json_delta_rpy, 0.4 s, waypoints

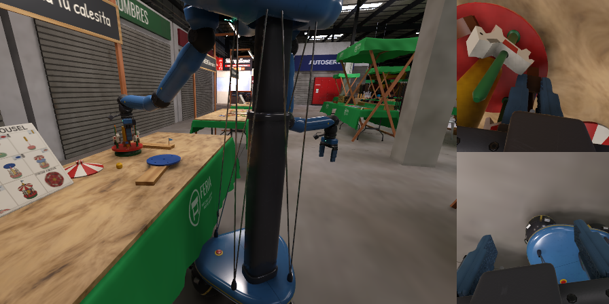R 42 -562 771, 0 0 -100, -98 18 0, 94. L 567 542 879, 0 0 -100, -100 -3 0, 15. Base. Camera -838 506 1168, 87 -39 -28, -41 -91 1

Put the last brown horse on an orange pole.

{"right": {"position": {"x": -0.1, "y": 0.1, "z": 0.1}, "rotation": {"roll": 0.2, "pitch": -0.3, "yaw": 0.6}}, "left": {"position": {"x": -0.1, "y": -0.1, "z": 0.2}, "grip": 0.32}, "base": {"forward": 1.0, "left": 0.1, "turn_left": 0.0}}
